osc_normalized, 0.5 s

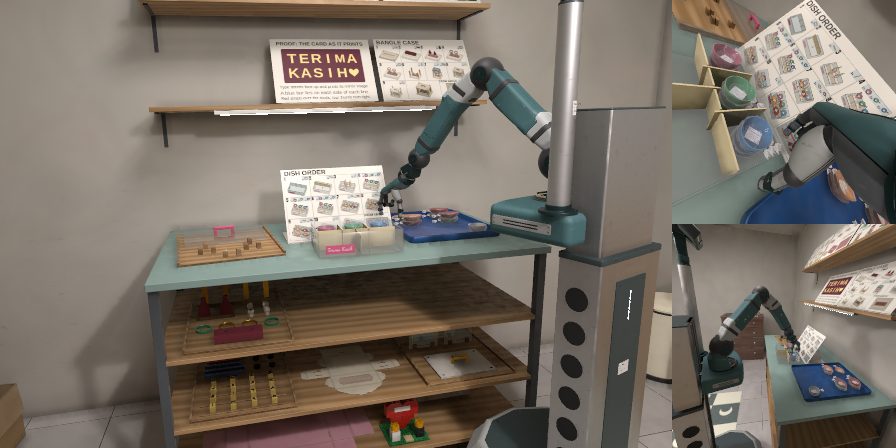R 639 162 112, 0 1 -100, 97 24 1, 50, tips 15 2 125, 15 91 126, 7 43 74. Base. Camera -766 1222 466, 84 -49 -22, -51 -86 -3

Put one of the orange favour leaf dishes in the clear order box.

[-0.193, -0.650, -0.031, 0.163, -0.013, -0.497, -0.05, 0.000, 0.000, 0.000, 0.000, 0.000, 0.000, 0.000, 0.000, 0.000, 0.000, 0.000, 0.000]
